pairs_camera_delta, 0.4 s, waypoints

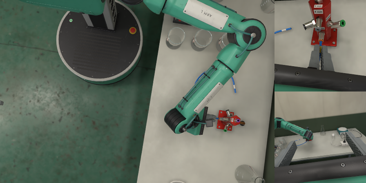R -385 86 708, 97 25 5, -24 95 -19, 110. L 303 109 1097, 78 2 63, -15 97 16, 5. Camera 1169, 0 -10 -99

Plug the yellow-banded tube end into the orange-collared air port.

R: position x=-1 y=+0 z=+0 rotation rx=-0.1 ry=+0.0 rz=+0.0 | L: position x=+13 y=+2 z=-1 rotation rx=-0.1 ry=+0.6 rz=+0.0 grip=-4
